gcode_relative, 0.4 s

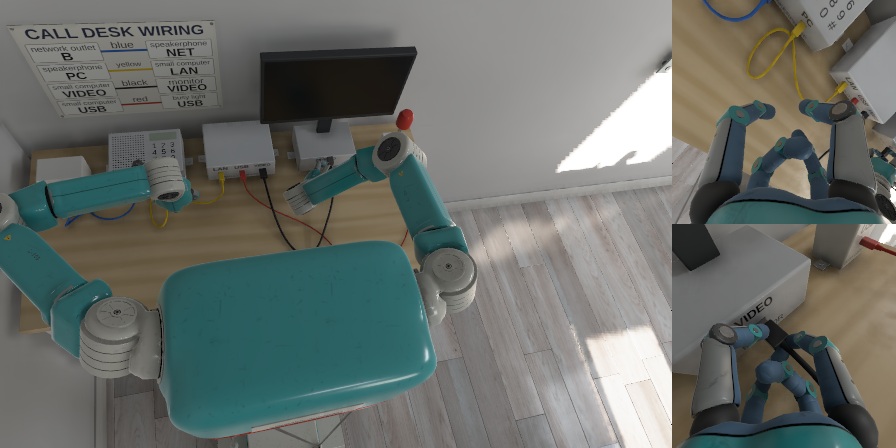R 519 -211 32, 60 -55 -58, -76 -20 -61, 0, tips 0 -30 121, 12 0 123, 0 -17 79, -2 0 117. L 415 199 170, 30 -1 -95, 95 0 30, 0, tips 0 30 123, 22 0 123, 0 17 79, -22 0 123. Base. Camera -165 91 1196, 40 -22 -89, -21 -97 15

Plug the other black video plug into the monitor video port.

T1 G91 G1 X3.1 Y-0.1 Z1.0 A1.9 B0.3 C-0.1 S0.0
